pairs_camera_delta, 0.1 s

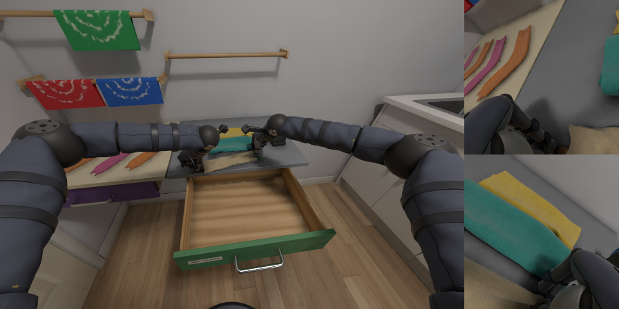R 103 -9 703, -8 78 62, -15 -62 77, 0, tips 15 39 125, 24 50 125, 6 47 125, -10 41 60, -21 40 54. L -147 53 633, 1 77 64, 82 37 -45, 0, tips 14 -40 124, 23 -48 125, 6 -50 125, -10 -42 60, -22 -40 55. Base. Head 0 39. Camera 1256, 0 -78 -63

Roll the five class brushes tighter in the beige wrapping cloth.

R: position x=+0 y=+0 z=+0 thumb thumb_x=+0 thumb_y=+6 thumb_z=-1 index index_x=-1 index_y=-4 index_z=-2 middle middle_x=+0 middle_y=-1 middle_z=-1 ring ring_x=+0 ring_y=+0 ring_z=-1 little little_x=+0 little_y=+0 little_z=+0 | L: position x=+5 y=+0 z=+1 thumb thumb_x=+1 thumb_y=-5 thumb_z=-1 index index_x=+0 index_y=-1 index_z=+0 middle middle_x=+0 middle_y=+1 middle_z=-1 ring ring_x=+0 ring_y=+0 ring_z=-1 little little_x=+0 little_y=+0 little_z=+0 | base forward=+0 left=+0 turn_left=+0.0
